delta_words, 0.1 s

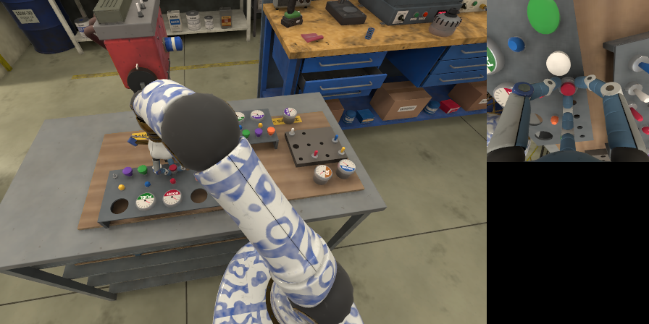R -228 604 435, -1 100 -1, 57 1 82, 25, tips 0 -20 146, 18 10 146, -18 10 146. Base. Camera 1542, 0 80 60, 100 0 0

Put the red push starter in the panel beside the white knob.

R right 0 close 15t500508497i490495496m510494496 B500500500
